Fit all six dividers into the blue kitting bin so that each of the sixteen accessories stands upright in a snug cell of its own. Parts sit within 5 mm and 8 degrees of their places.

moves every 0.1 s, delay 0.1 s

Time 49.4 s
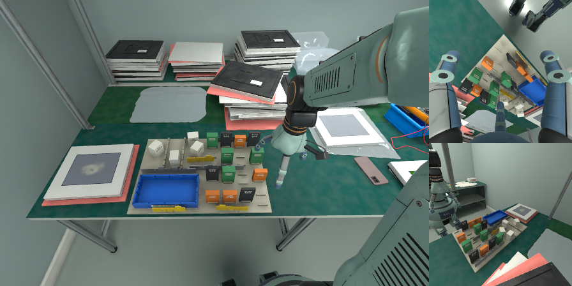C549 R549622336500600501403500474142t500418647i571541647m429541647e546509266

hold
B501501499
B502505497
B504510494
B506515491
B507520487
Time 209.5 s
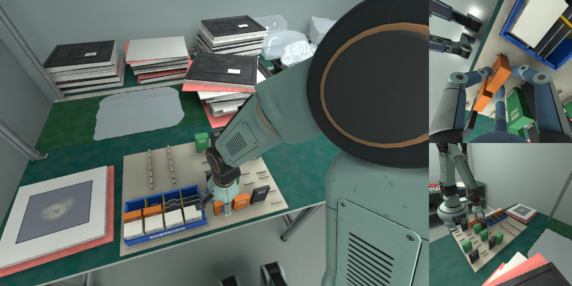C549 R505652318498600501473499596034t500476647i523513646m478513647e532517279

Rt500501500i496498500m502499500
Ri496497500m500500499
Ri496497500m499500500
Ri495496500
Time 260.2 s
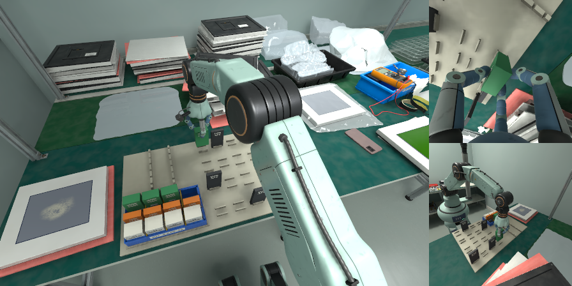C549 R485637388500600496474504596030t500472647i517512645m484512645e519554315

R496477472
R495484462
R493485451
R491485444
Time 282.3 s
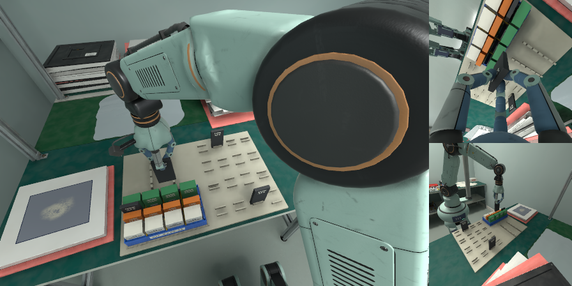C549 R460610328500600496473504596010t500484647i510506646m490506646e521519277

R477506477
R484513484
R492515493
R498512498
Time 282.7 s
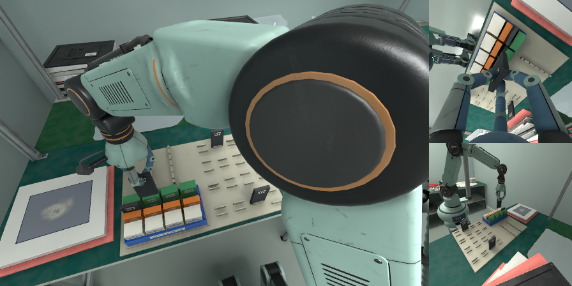C549 R449611317500600495473505596010t500484647i510506646m490506646e517520275

hold
hold
hold
R500504500
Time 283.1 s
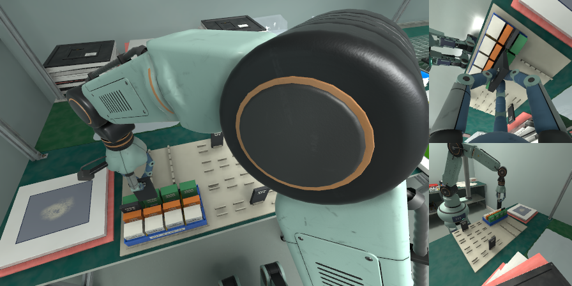C549 R449615317500600495473505596010t500484647i510506646m490506646e516521276

R500508500501500500500
R499509501
R499510500501500500500
R500514500
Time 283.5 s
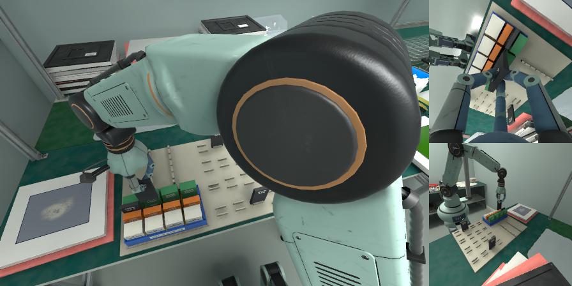C549 R448617317500600496473504596010t500484647i510506646m490506646e515521276

R500518500501500501500
R500523500
R500527500
R500527500
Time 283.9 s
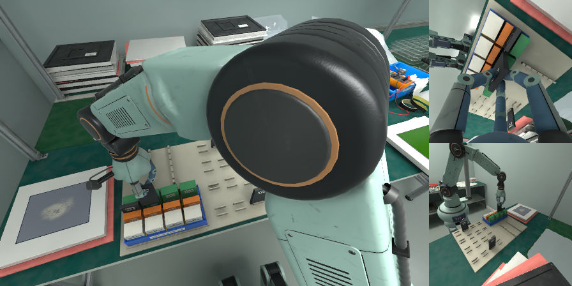C549 R448625317499600497473503596010t500484647i510506646m490506646e513523278

R500524500
R501521500
R501519500
R500516500
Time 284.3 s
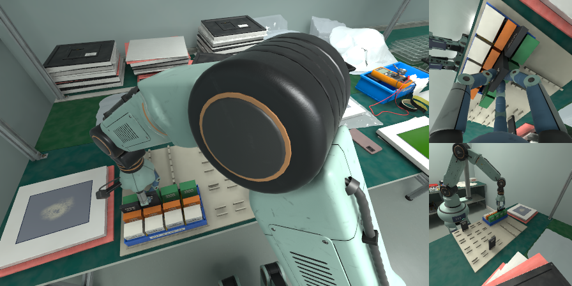C549 R448636317499600497473503596010t500484647i510506646m490506646e509526280

R500512500
R500506500
hold
hold
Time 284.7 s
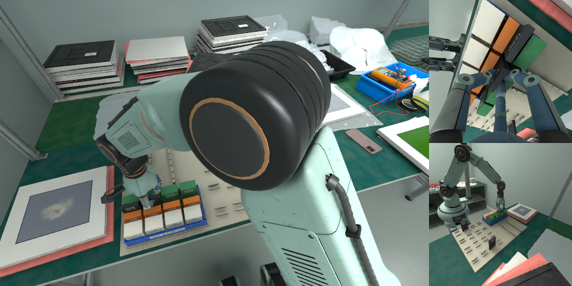C549 R448641317499600497473503596010t500484647i510506646m490506646e508528282

Rt500505498i500497499m500497499
Rt500500499i500499500m501500500
Rt500498500i502501500m498501500
Rt500496500i504502500m496502500
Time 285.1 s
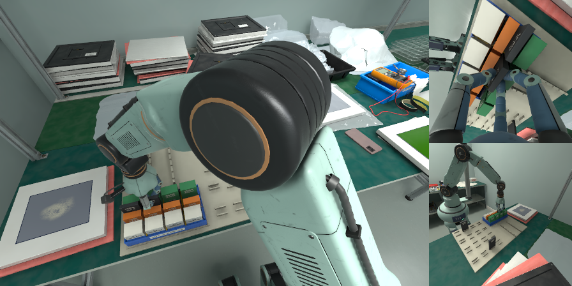C549 R448641317499600497473503596011t500482647i510507646m490507646e508528282

Rt500494499i509505500m491504500
Ri510505501m490505501
Rt500498500i506503501m493503501
R500501500m496502501
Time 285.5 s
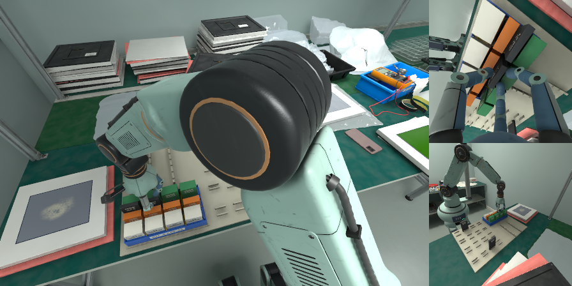C549 R448641317499600497473503596027t500476646i518511646m482510646e508528282

R500498500t500501500i501500501
R500492500m498501501
R504483501
R510475501m500500501
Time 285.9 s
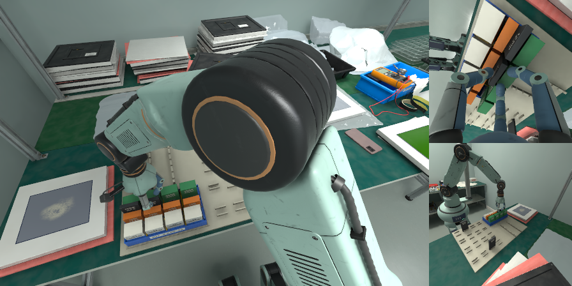C549 R449639317499600497473503596029t500477647i520511647m480512646e508527281

R519477502m501500500
R529485504
R540493505501501500500
R548497505
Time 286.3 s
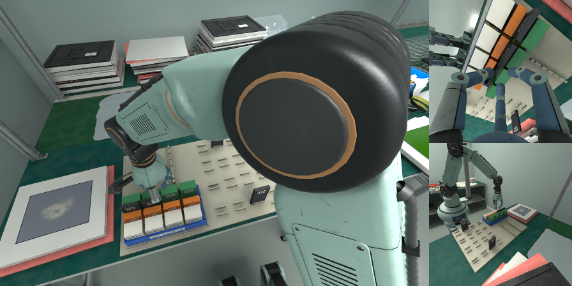C549 R459631318499600497474502596029t500477646i520511647m480512647e516522278

R555498505
R557498506
R558499507
R557499507501499499500
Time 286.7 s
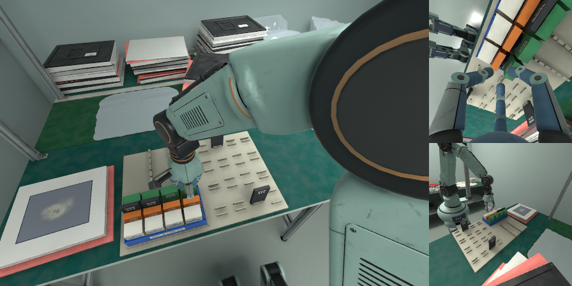C549 R483630321498600498474501597029t500477646i520511647m481512647e529515273

R557499506
R558498506
R559498506
R558499507501500499500
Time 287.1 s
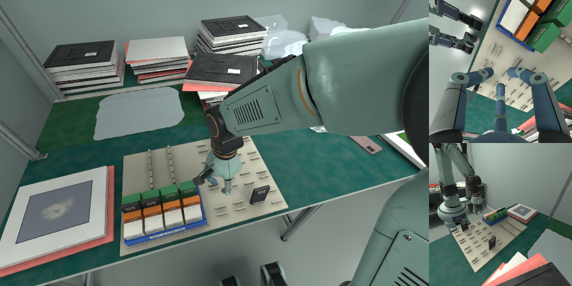C549 R508629323498600499473500596029t500477646i520511647m481512647e540511267

R554499507
R548499505
R539505504501500499500
R530513504
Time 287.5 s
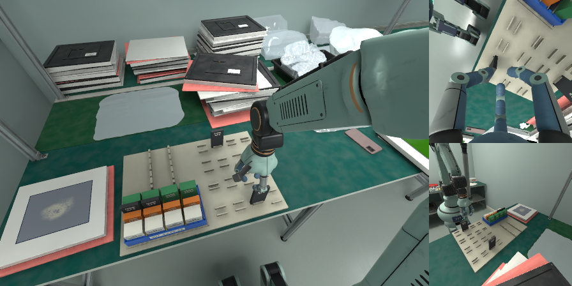C549 R530629325498600500473499596029t500477646i520511647m481512647e544509262

R520518503
R509517502
R503511501
R501505500500500500500
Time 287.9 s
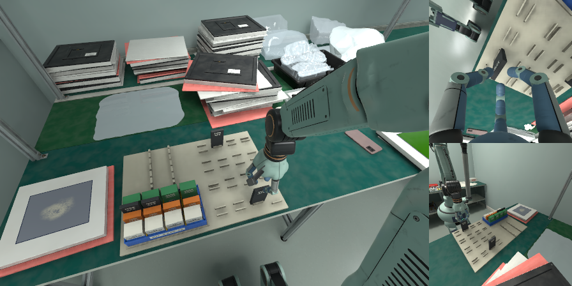C549 R538636326499600501473499596029t500477646i520511647m481512647e544510266

hold
hold
hold
R499504500t500496500i504502500m496502500
R500508500
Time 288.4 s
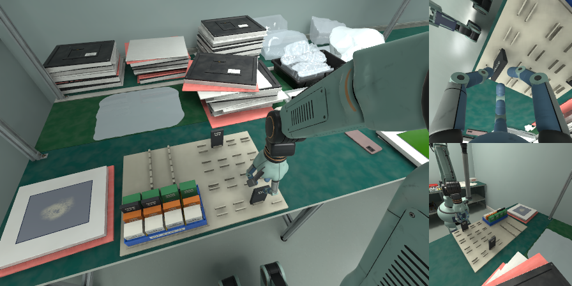C549 R538637326499600501473499596029t500477646i520511647m481512647e544511267

R500513500
R500516500
R500515500
R500511500
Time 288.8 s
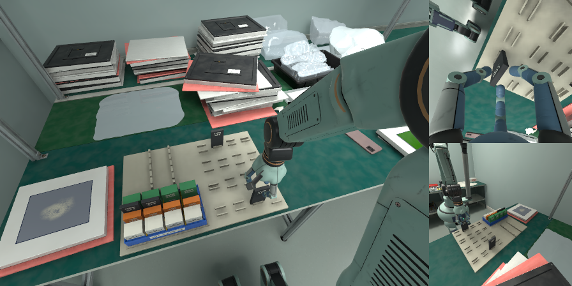C549 R538642326499600501473499596037t500473647i523513647m477514647e544512272

R500506500
hold
hold
Rt500505500i495497500m505497500
hold
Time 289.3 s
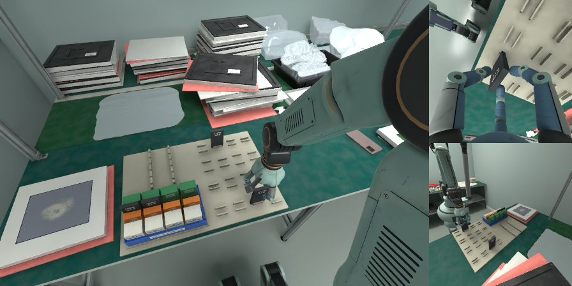C549 R538645326499600501473499596037t500473647i524513647m477514647e543513274

Rt500505500i494497500
Rt500505500i494497500m505497500
Rt500505500i494497499m505497500
Rt500505500i494497499m505497500
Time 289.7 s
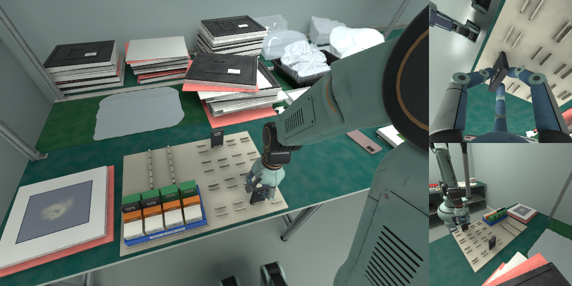C549 R538645326499600501473499596025t500480647i517510647m482511647e543513274

Rt500505500i495497500m505497500
Rt500501500i496497500m505497500
Rt500499500i501500500m505497500
Ri501500499m506496499
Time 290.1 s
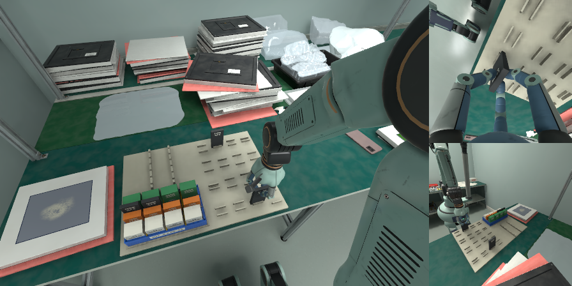C549 R538645326499600501473499596015t500483647i512508647m487508647e543513274

Rm506496499
Rt500504499i497498499m503498498
Rt500508497i492495497m505496496
Rt500510496i490494496m506494495
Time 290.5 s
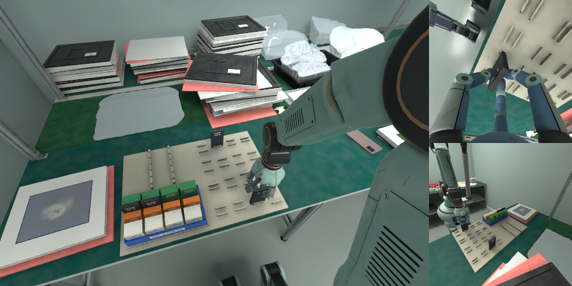C549 R538645326499600501473499596012t500482647i512507646m492506647e543513274

R500499500t500508496i493495496
R500494500498500499500i496495497
R500487501496500499500i498495498
R499477501496500499500m505493497
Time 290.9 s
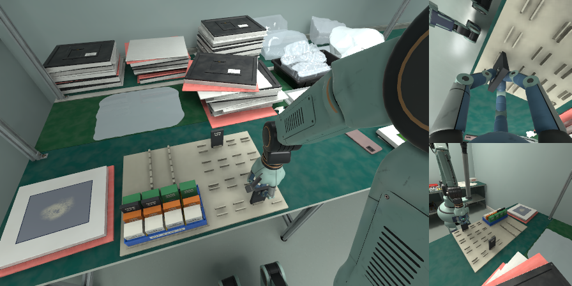C549 R538644326499600500473500596007t500483647i507506645m493506646e543513274

R499469500
R494468499t500508497i495496497m506495496
R487471499
R477479499
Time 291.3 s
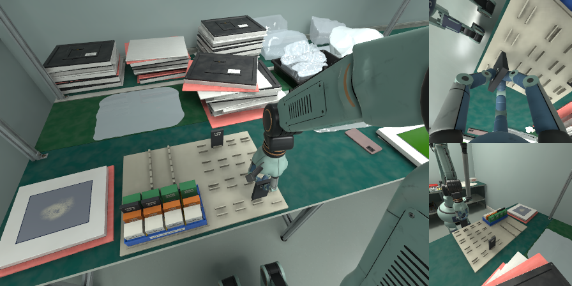C549 R537632326500600496474504596007t500483647i508506645m493506646e544510266

R467487498
R455490497
R447490496
R443490495
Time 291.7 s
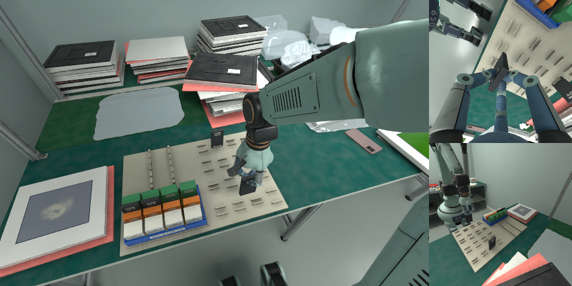C549 R523625325501600496474504596007t500483647i508506645m494506646e543510263

R441490495
R441490495
R441490495
R440490495499500501500
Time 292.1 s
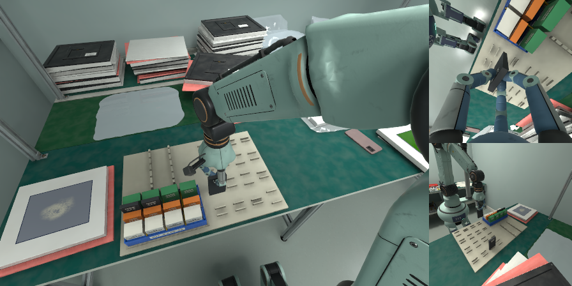C549 R498621323501600496474504596007t500483647i508506645m494506646e539511266

R442490495
R446491496
R454492496
R468495497i495495497m504494497
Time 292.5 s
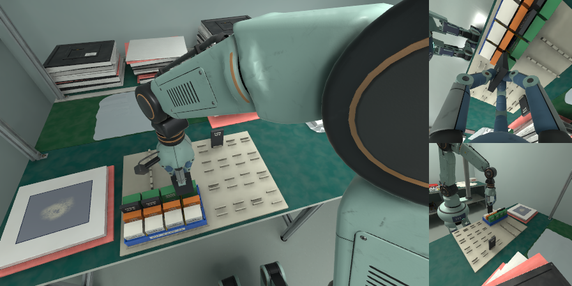C549 R473616321501600495474505596007t500483647i508506645m494506646e529515272

R481497499
R492498500
Ri495496497m506494496
R500500500
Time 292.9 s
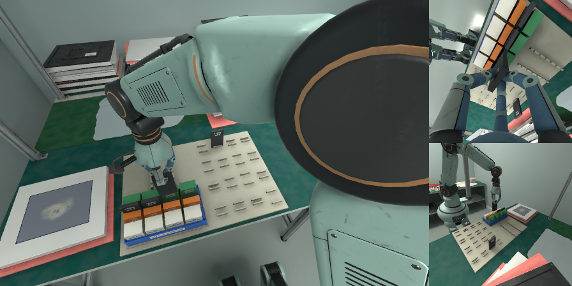C549 R463614320500600495474505596007t500483647i507506645m494506646e524517274

hold
R500501500
R501505501499501500500
R501511502
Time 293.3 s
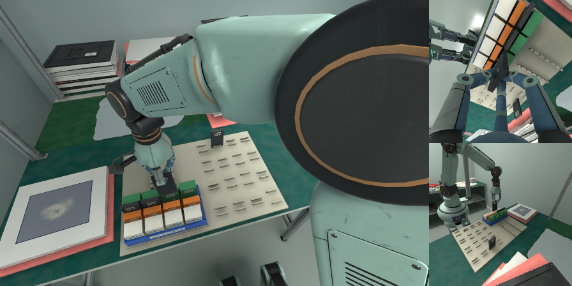C549 R463615320500600495474505596007t500483647i507506645m494506646e524517274

R501519502499500500500
R500526501
R500529500
R500529500
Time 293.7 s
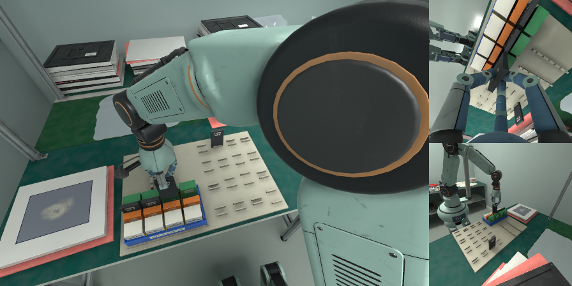C549 R463623321500600494474506596007t500483647i507506645m494506646e521519277

R500526500
R500522500
R500519500
R501518499
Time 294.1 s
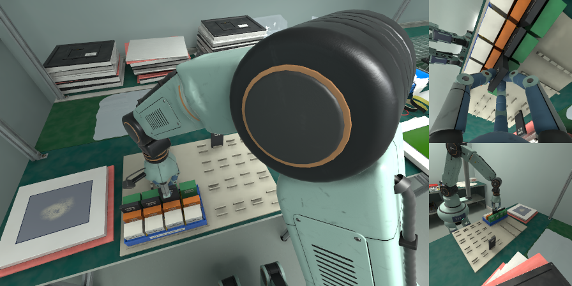C549 R463634321500600494474506596007t500483647i507506645m494506646e518522280

R501516499
R500511500
hold
R500501500
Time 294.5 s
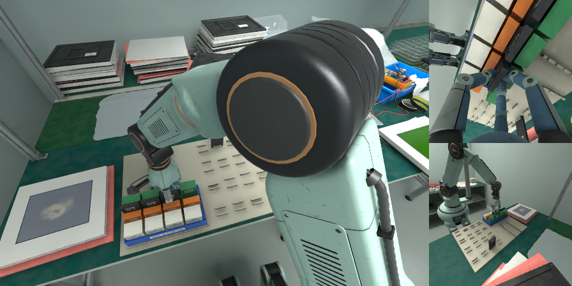C549 R463641321500600494474506596007t500483647i507506645m494506646e515524283

hold
hold
Rt500506498i497496498m504496498
Rt500502499i499499499m501499499
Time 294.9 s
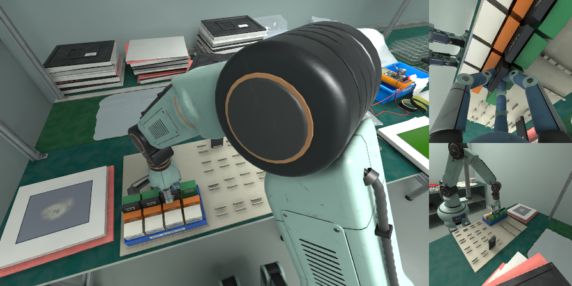C549 R463641321500600494474506596007t500483647i507506645m494506646e515525283

Rt500499500i501501500m499501500
Rt500497500i503502500m497502500
Rt500495499i504503500m495502500
Rt500493499i509504501m487506501
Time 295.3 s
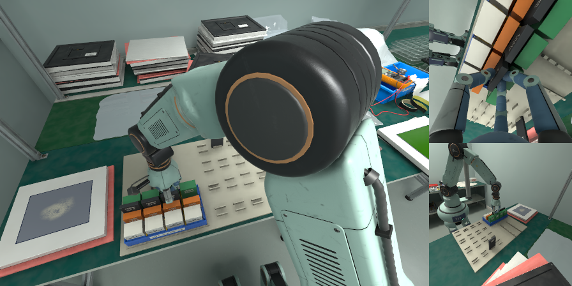C549 R463641321500600494474506596010t500481648i509507645m493506645e515525283

Rt500497499i509504501m485506501
Rt500501500m485506501
R500500500t500502500i505502501m489504501
R500494500m492503501
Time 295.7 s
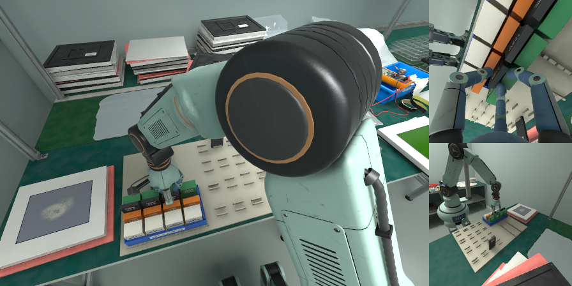C549 R463641321500600494474506596028t500476647i517511646m481511645e515524283

R500487502i503501501
R504479507i501500500m503499501
R508475514m506498500
R513480524501501500500m506497500
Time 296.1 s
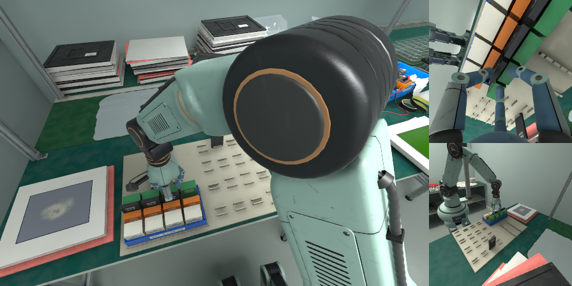C549 R464636322500600494474506596034t500477647i520512647m474514647e517523281

R517490533
R522496542501500500500m502499500
R526499549
R529499553502500500500
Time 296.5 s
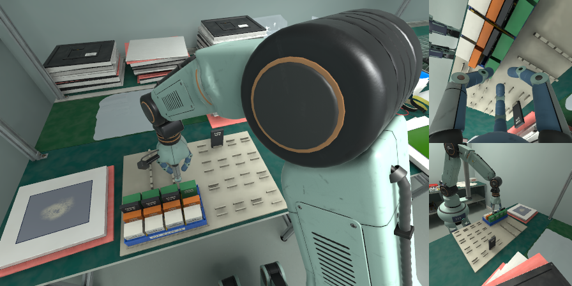C549 R471630336499600495475505597029t500477647i520512646m480511647e521523284

R528499553
R528499553502500500500
R528499553502499500500
R528499553502500500500
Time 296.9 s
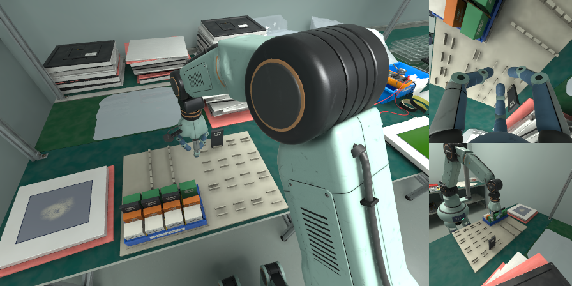C549 R484629359499600497475503597029t500477647i520512646m480511647e523529294

R528499553502500500500
R525499547502500500500
R521501540502500500500
R517508532502500500500
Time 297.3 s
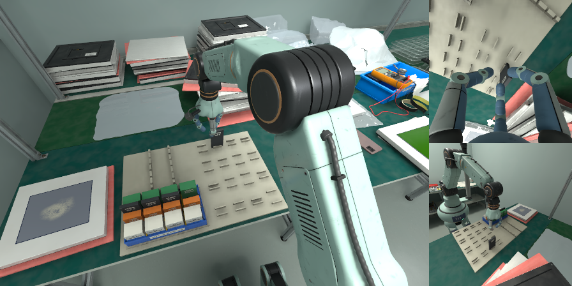C549 R496629381499600498474501597029t500477647i520512646m480511647e526539306

R513516525
R507518514
R503516505501500500500
R501509501
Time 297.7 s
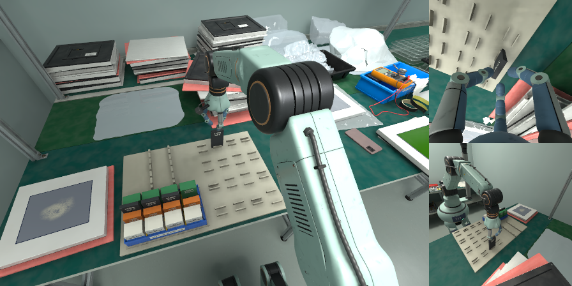C549 R502634392499600499474500597029t500477647i520512646m480511647e527547313

hold
hold
R500504500t500496500i503502500m496502500
R500508499
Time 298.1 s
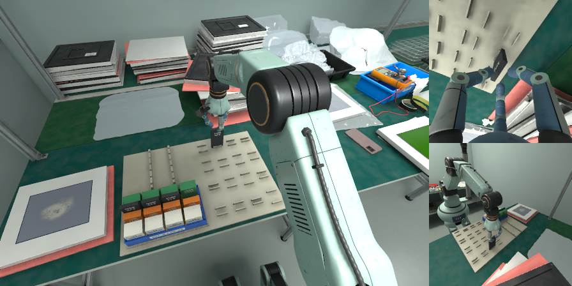C549 R502637393499600500474499597029t500477647i520512646m480511647e527548314

R500513500
R500515500
R500515500
R500511500
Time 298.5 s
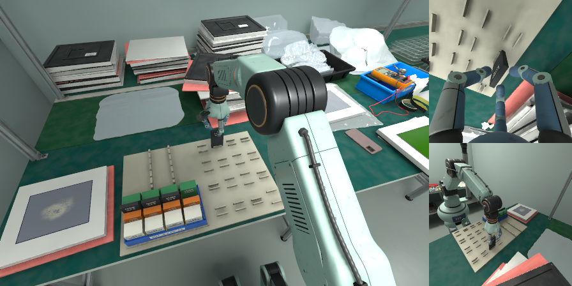C549 R502642393499600500474500597037t500473647i523513646m477513647e527550315

R500506500
hold
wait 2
Rt500505500i496498500m504498500
hold
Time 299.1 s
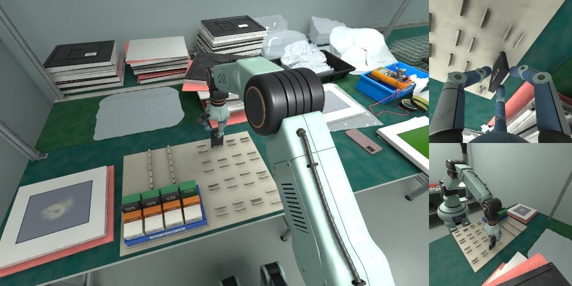C549 R502645393499600500474499597037t500473647i523513646m477513647e527551316

Rt500505500i496498500m504498500
Rt500505500i496497500m504498500
Rt500505500i496497500m504498500
Rt500505500i496497500m504498500
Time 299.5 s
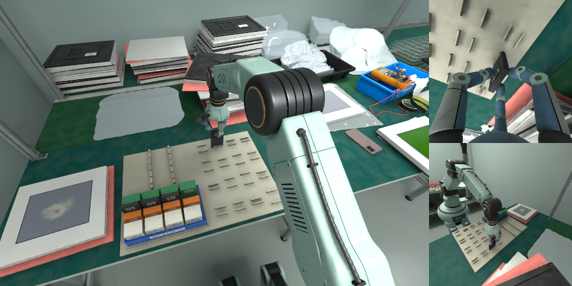C549 R502645393499600500474499597026t500480647i519511647m481511647e527551316

Rt500505500i496498500m504497500
Rt500505500i496498500m504497500
Rt500500499i499500500m505497500
Rt500499499m505497499
